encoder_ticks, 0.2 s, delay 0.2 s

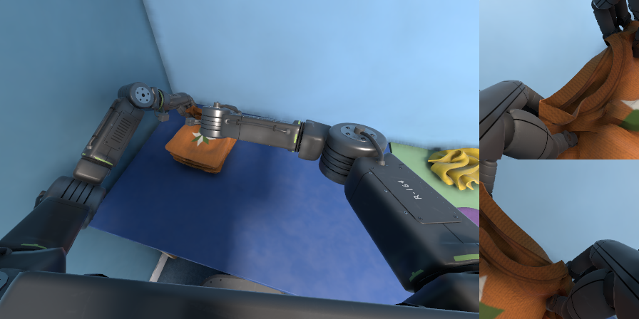R joints 72 0 -91 74 21 -81 95, 605 89 885, 26 2 -97, 95 -20 24, 0, tips 12 36 103, 19 49 107, 0 48 106, -11 39 102, -23 41 92. L joints 40 32 -24 77 67 -60 -26, 642 216 883, 15 -21 -97, -77 58 -25, 0, tips 19 -37 103, 18 -52 107, 3 -46 105, -11 -41 103, -23 -43 92. Torso joints 701. Base. Head 5 54. Camera 127 7 1361, 58 5 -81, 8 -100 0
2873,2048,1014,2894,2292,1127,3134,0,12,36,103,19,49,107,0,48,106,-11,39,102,-23,41,92,2503,2417,1772,2928,2807,1368,1748,0,19,-37,103,18,-52,107,3,-46,105,-11,-41,103,-23,-43,92,701,0,0,2048,2100,2667

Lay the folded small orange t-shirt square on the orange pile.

2879,2044,1021,2872,2331,1141,3115,0,18,69,83,16,23,94,4,35,100,-11,39,102,-23,40,92,2525,2410,1755,2909,2793,1346,1759,0,19,-69,82,16,-27,95,4,-35,99,-11,-42,102,-23,-43,92,700,0,0,2048,2100,2666
